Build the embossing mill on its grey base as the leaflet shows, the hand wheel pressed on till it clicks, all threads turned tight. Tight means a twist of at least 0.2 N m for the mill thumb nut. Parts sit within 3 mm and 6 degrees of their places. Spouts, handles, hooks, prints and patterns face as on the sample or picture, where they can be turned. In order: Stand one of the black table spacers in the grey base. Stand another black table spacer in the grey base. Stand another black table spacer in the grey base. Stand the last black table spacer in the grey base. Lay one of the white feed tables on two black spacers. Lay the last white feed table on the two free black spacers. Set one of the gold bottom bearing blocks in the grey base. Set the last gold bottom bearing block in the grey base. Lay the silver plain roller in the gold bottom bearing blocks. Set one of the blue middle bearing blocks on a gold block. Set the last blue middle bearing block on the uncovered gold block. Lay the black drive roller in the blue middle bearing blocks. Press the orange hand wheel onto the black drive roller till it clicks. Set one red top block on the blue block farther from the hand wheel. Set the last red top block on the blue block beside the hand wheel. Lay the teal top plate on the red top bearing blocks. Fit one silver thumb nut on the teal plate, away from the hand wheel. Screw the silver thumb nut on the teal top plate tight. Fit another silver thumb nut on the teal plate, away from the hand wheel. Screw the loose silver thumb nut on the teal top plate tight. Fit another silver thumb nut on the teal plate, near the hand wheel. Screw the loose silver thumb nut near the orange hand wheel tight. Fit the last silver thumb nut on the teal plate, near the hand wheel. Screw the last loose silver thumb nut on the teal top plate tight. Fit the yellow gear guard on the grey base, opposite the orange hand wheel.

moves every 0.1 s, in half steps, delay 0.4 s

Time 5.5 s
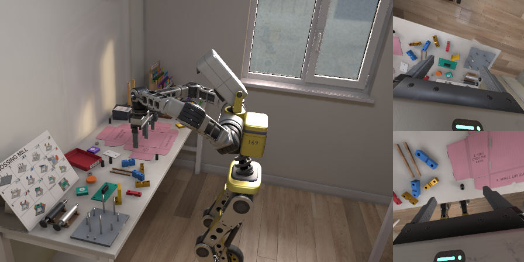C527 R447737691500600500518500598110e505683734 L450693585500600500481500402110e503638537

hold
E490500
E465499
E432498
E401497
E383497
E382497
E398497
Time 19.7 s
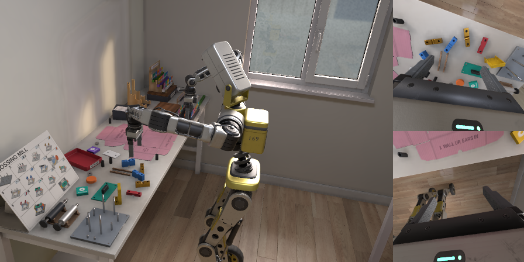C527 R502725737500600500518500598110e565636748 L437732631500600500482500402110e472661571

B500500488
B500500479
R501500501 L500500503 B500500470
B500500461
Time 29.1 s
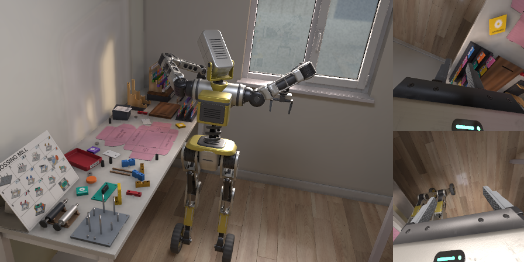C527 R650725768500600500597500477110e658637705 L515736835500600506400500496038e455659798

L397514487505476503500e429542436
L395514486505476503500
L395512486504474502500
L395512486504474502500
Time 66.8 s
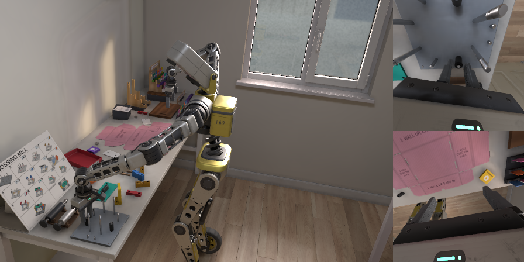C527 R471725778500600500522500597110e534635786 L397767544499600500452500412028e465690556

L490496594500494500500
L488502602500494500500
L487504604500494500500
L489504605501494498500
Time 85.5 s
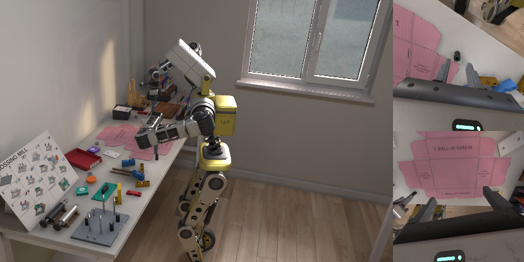C527 R446725760500600500498500600110e505636784 L457765691500600500502500400038e450708619

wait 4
L500504498
L500510498
L502520498
L502526498
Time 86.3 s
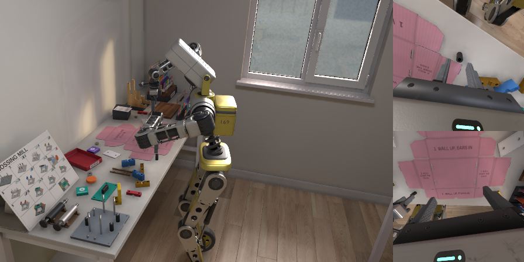C527 R446725760500600500498500600110e505636784 L457765692500600500502500400038e450708620

L502530498
L502532498
L500524500
L500514500
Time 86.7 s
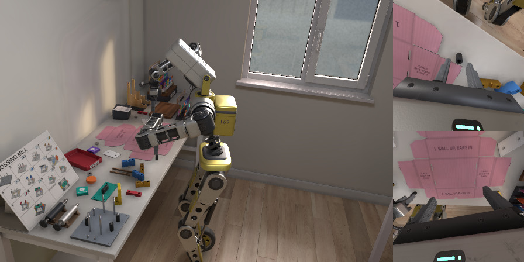C527 R446725760500600500498500600110e505636784 L457768691500600500502500400038e451709619

L500506500
L500502500
hold
L500500500500500498470
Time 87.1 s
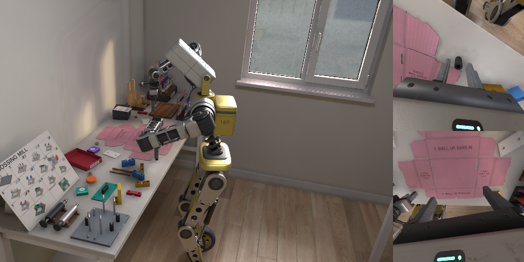C527 R446725760500600500498500600110e505636784 L458774691500600500502500400038e452712619

hold
hold
hold
hold
hold
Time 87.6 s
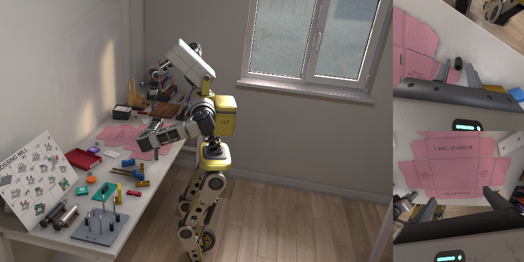C527 R446725760500600500498500600110e505636784 L458775691500600500502500400032e453712619

L500490500
L500478500e494486502
L500462498e490476500
L498448492
L490444476
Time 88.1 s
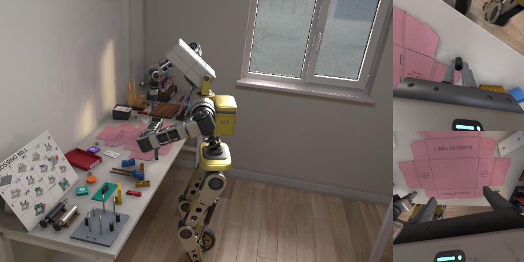C527 R446725760500600500498500600110e505636784 L458774691501600500502500400017e452712619

L482450460
L472464438498500500500
L466476420
L462484408
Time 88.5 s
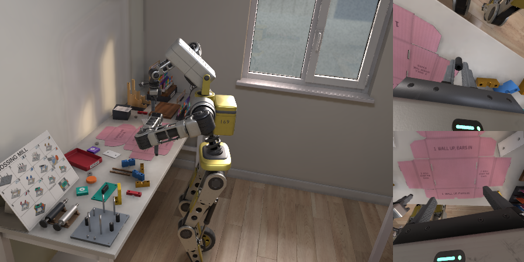C527 R446725760500600500498500600110e505636784 L457765689500600500502500400017e451708618

L458488406
L458490404e518476408
L460488404e524476412
L460488404e530478416
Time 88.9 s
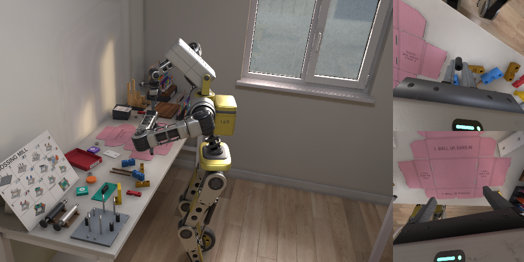C527 R446725760500600500498500600110e505636784 L450757672500600500502500400017e450702600

L458488406e534478422
L458490406e538478428
L458490404
L458488404
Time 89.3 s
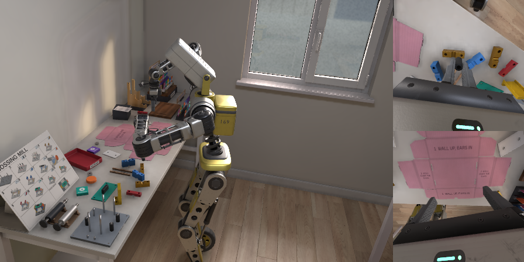C527 R446725760500600500498500600110e505636784 L440755650500600500502500400017e455698580

L460488404
L460488404
L458488404
L458488406
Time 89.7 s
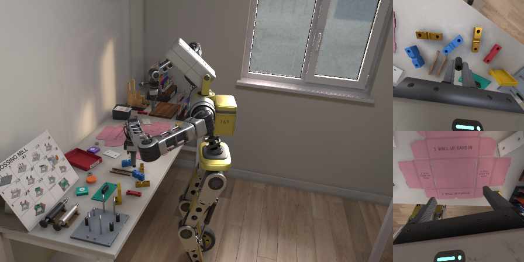C527 R446725760500600500498500600110e505636784 L431752629500600500502500400017e464693565

L458490404
L460490404
L460488404500500502500e520484482
L458488404e512482488
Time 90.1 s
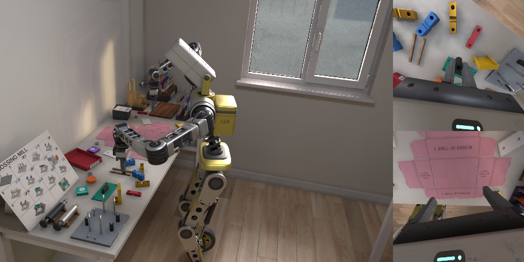C527 R446725760500600500498500600110e505636784 L422749608501600500502500400017e472690557

L458488406
L458488406
L460490406
L464498414
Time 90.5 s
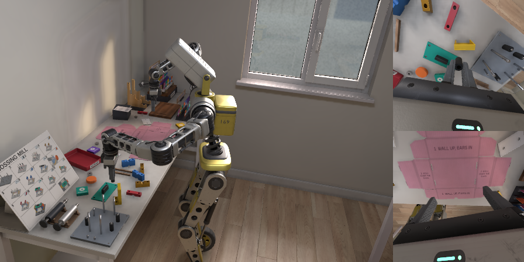C527 R446725760500600500498500600110e505636784 L413747586500600500502500400017e476687553

L468508426
L476524448
L486540468
L494548484
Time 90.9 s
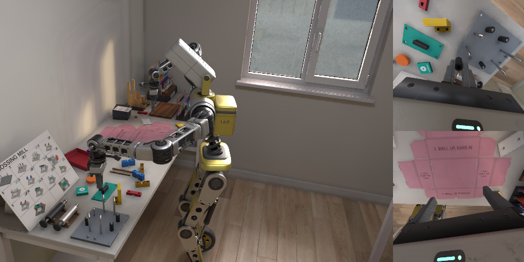C527 R446725760500600500498500600110e505636784 L404745566500600500502500400017e475687554

L498548494
L498536502
L500522502
L500510500
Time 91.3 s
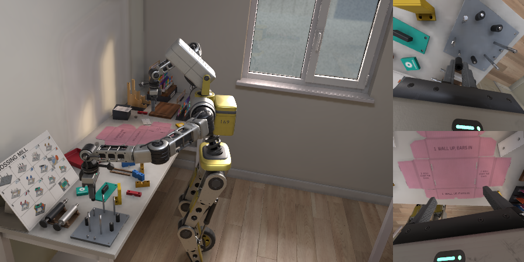C527 R446725760500600500498500600110e505636784 L401751558500600500502500400017e472689556

hold
hold
hold
hold
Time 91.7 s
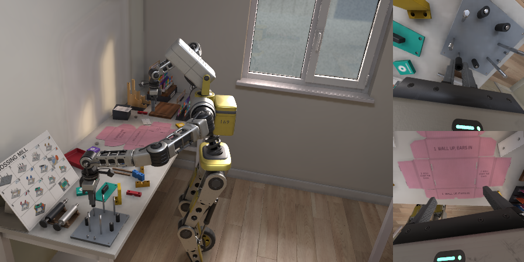C527 R446725760500600500498500600110e505636784 L400758557500600500502500400017e472692557

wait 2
L500504500
L500508498
L500514498500500498500
L500514500
L500514502
L500512500
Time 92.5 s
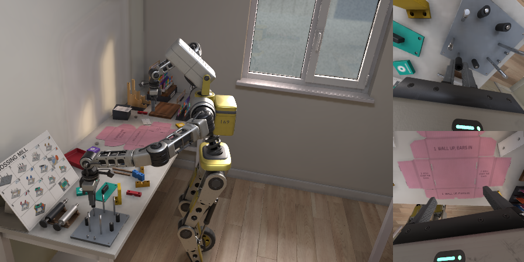C527 R446725760500600500498500600110e505636784 L400759557500600500502500400017e472692557

hold
hold
hold
L500506500
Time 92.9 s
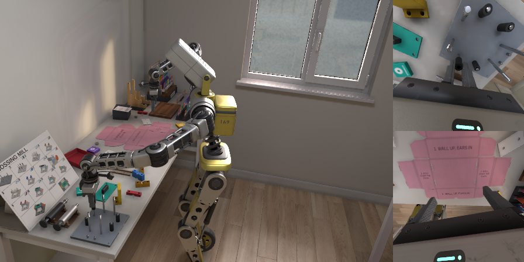C527 R446725760500600500498500600110e505636784 L400762557501600500502500400017e471694558

L500516500
L500526500
L500532500500500502500e496504504
L500530500e498506504
L500524500
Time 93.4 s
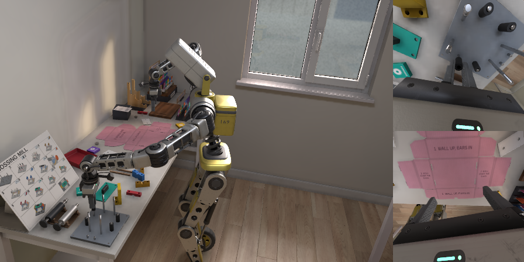C527 R446725760500600500498500600110e505636784 L400764557501600500502500400017e471695559

L500518500
L500510500
hold
hold
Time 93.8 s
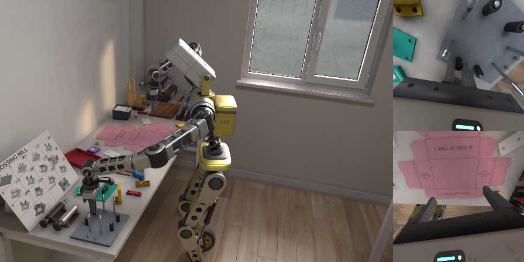C527 R446725760500600500498500600110e505636784 L400770557500600500502500400017e470696560

L500500500500500500511
hold
hold
hold
hold
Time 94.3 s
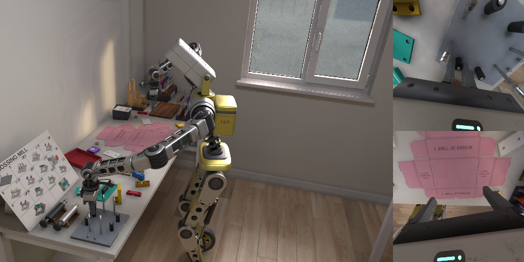C527 R446725760500600500498500600110e505636784 L400772557500600500502500400017e470697560

hold
Re504514512
Re510542530
Re512562540
Re510572540 L500500500
Re508574536
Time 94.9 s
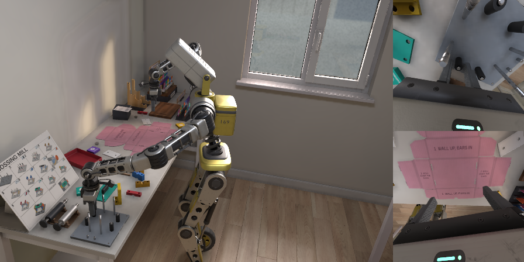C527 R446725760500600500498500600110e505636784 L400772557500600500502500400028e470697560

Re506574530
Re504572524
Re500568518
Re498556512
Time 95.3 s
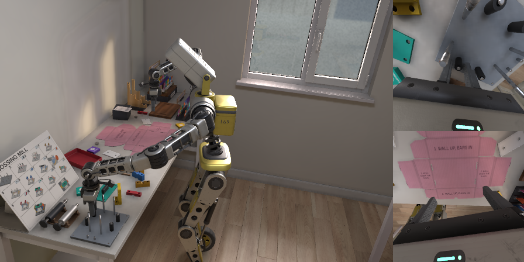C527 R446725760500600500498500600110e508652793 L400772557500600500502500400028e470697560

Re498546508
Re496534504
Re496524502
hold
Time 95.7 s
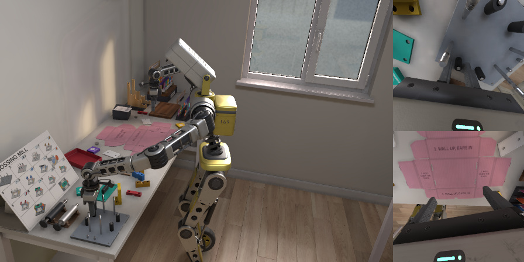C527 R446725760500600500498500600110e508667797 L400772557500600500502500400028e470697560

Re498514502
hold
Re498512502
hold
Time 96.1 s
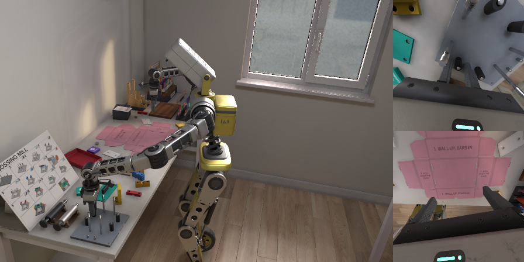C527 R446725760500600500498500600110e507672798 L400772557500600500502500400028e470697560

hold
Re498506502
hold
hold
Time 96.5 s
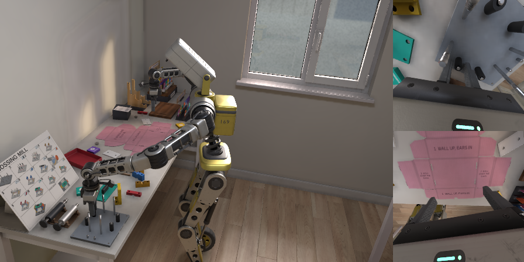C527 R446725760500600500498500600110e507675798 L400772557500600500502500400028e470697560

hold
hold
hold
R498500502
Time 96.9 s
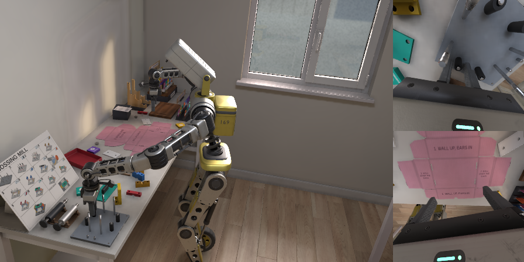C527 R446725760500600500498500600110e507676798 L400772557500600500502500400028e470697560

R496500506
R494502512
R492504518498502502500
R490504524
R488506530496502502500
R486508534496502502500
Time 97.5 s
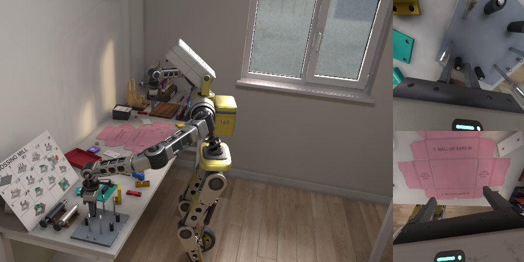C527 R445725761500600500498500600110e507676798 L400772557500600500502500400028e470697560

R484510540496502502500
R484512544496502502500
R484516546496502502500
R486520548496502502500
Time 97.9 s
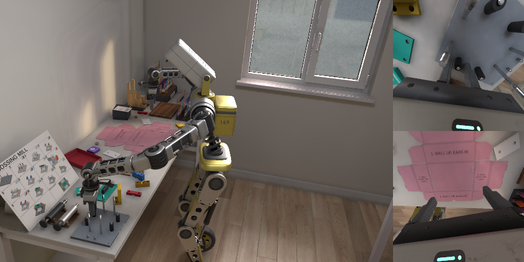C527 R443726767498600497499503600110e509678798 L400772557500600500502500400028e470697560

R486522550496502502500e506508502
R486526550496500502500e502506502
R486530550496498502500e500502500
R486532550496496502500e496496500
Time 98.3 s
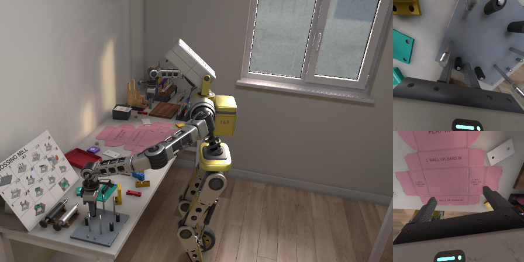C527 R439730778497600494501506600110e511680799 L400772557500600500502500400028e470697560

R488534548498496502500e490492498
R488536544498496502500e490560496 Le500500500
R488536542498494502500e488574494
R478548542496488502500e474576492
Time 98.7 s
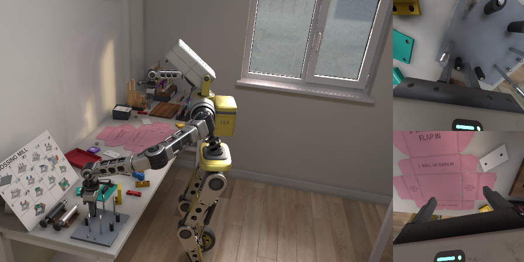C527 R436736789496599490499510599110e510680799 L400772557500600500502500400028e470697560

R466562542498480500500e456566490
R460566542500476498500e446554488
R458558544502474500500e440540488
R460552546504474500500e442526488
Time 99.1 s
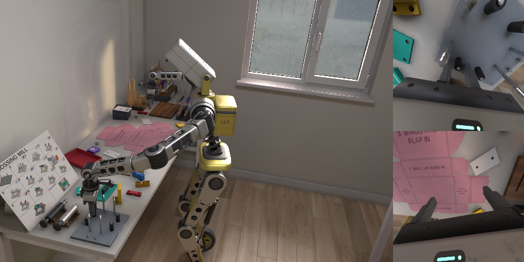C527 R437741798495599489500511599110e512684798 L400772557500600500502500400028e470697560

R466542544508476498500e448514488
R476526540508482498500e460506490
R486514532508486500500e476502494
R490510528508488500500e482496496
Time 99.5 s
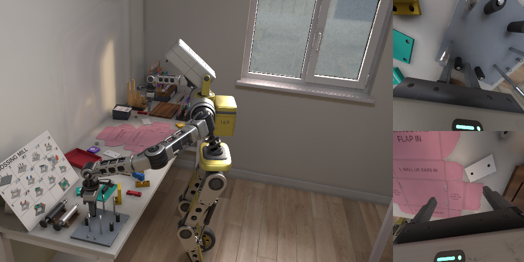C527 R432751805496599488489511599110e504692797 L400772557500600500502500400028e470697560

R490506528508490500500e482496496
R490502524506492500500e482496496
R494502522506492498500e484494496
R494500520506494498500e486494496
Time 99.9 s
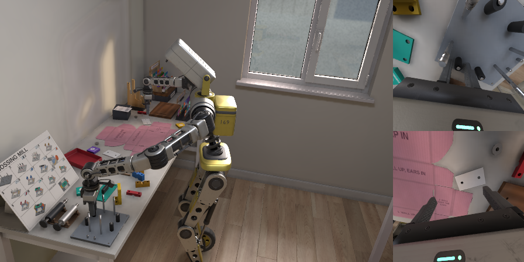C527 R428755813499600494476506597110e497692795 L400772557500600500502500400028e470698560

R494498516506496500500e490496498
R496498512504496500500e494496498
R498498506
hold
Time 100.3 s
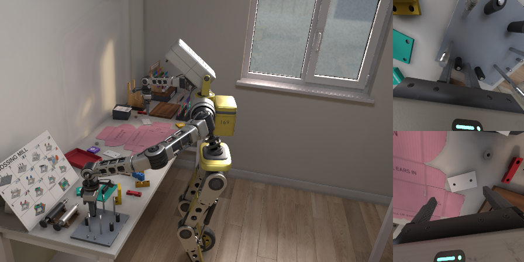C527 R426755818500600498471502596110e493692794 L400772557500600500502500400028e470698560

R500500500
hold
hold
R500508500 L500492500
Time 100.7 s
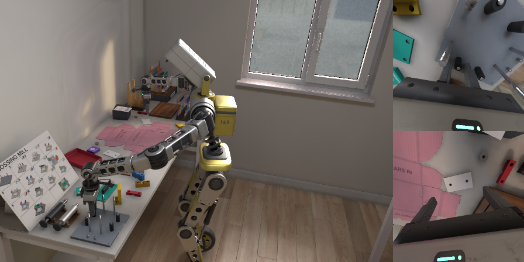C527 R426755820500600500469500595110e492691794 L400772557500600500502500400028e470697560

R500520500 L500480500
R500538500 L500462500
R500552500 L500446500
R500558502 L500430500
R500556500 L504424502
R500542500502500500500 L514424506
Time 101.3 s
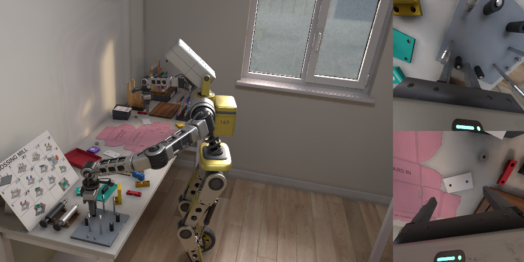C527 R426757820500600500469500595110e492692794 L400770557500600500502500400028e470697560

R500526500 L526430508
L546440514e542472466
R500502500 L564450522e552474462
L578458528
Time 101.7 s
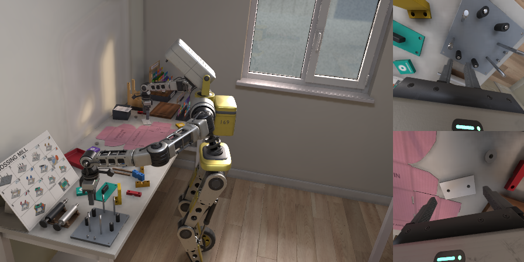C527 R426769820500600500469500595110e490696792 L401755558500600500502500400028e472691556

L586464530
L588464532
L588464532
L588464532
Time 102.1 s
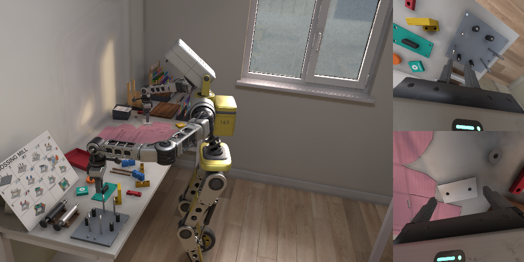C527 R426773820500600500469500595110e489698791 L410741561500600499502499400028e482685549

L588464530
L578468528
L564474524
L544484516
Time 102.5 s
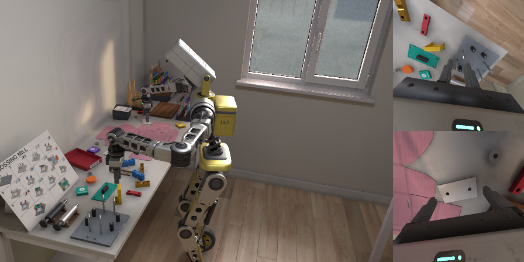C527 R426773820500600500469500595110e489698791 L432732568499600499502499400028e501682541

L526490510
L512496504502502498500
hold
L500500500
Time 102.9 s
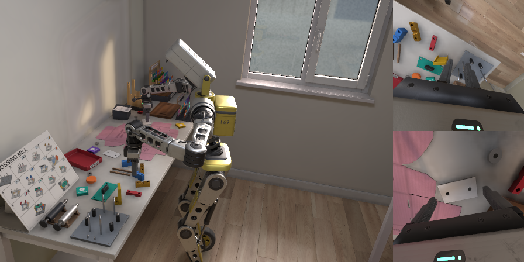C527 R426773820500600500469500595110e489698791 L448726574499600499502499400028e511680539

hold
hold
hold
hold
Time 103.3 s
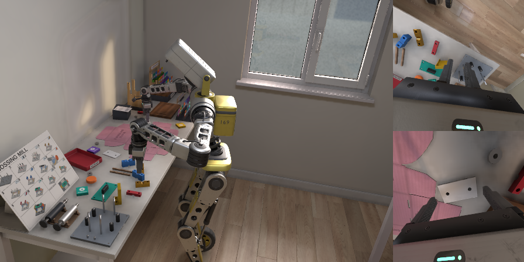C527 R426773820500600500469500595110e489698791 L450725575500600500501500400028e512680539

hold
R500506500500500500495
R502512502
R504522502
R504528500
R504526500
R500518500
R500510500
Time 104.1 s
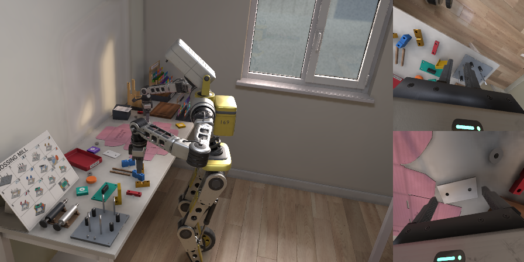C527 R426774820500600500469500595105e489698791 L450725575500600500501500400028e512680539

hold
hold
R500500500500500500479
hold
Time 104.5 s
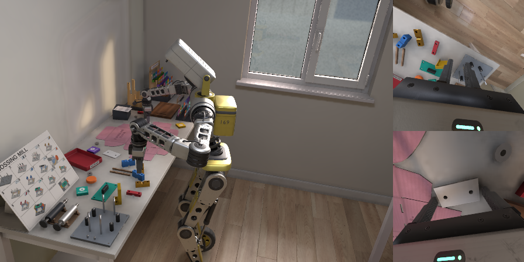C527 R426779820500600500469500595105e488701790 L450725575500600500501500400028e512680539

hold
hold
hold
hold
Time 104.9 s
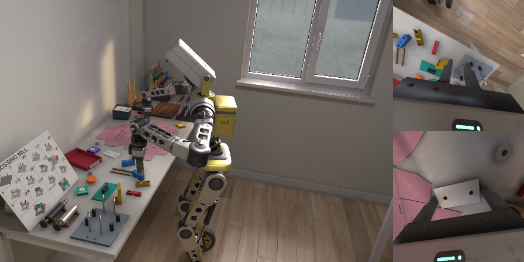C527 R426780820500600500469500595095e488701790 L450725575500600500501500400028e512680539

R500490500
R500478498
R500464494500502500500
R496452482500504500500
R494446464500508500500
R492448444500512500500
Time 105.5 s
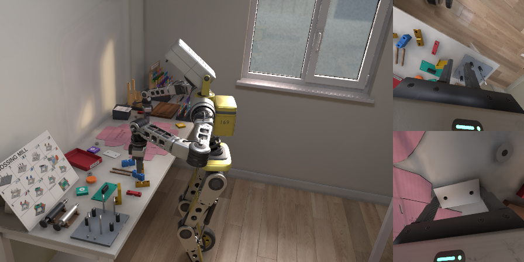C527 R426778820500600500469500595095e488700790 L450725575500600500501500400028e512680539

R490456424498516500500
R486462412498518500500
R484466406498520498500e496490500
R486466402498520498500e490492498
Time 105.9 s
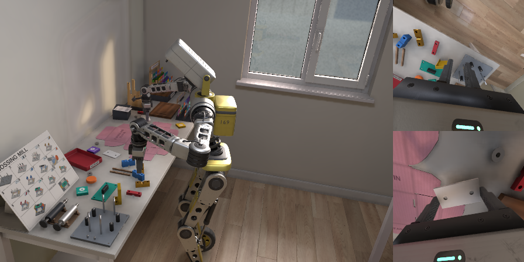C527 R426768814500600501474499596095e493695793 L450725575500600500501500400028e512680539

R486468402500520500500e486498496
R486468402500522500500
R486468402498522500500
R484466404498520500500
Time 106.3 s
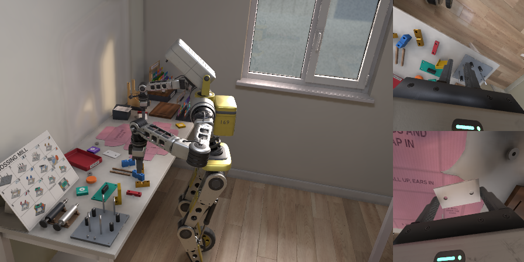C527 R422759794500600500487500599095e493692794 L450725575500600500501500400028e512679539

R484466404500520500500
R484466402500520500500
R486468404498520500500
R486468406498520500500
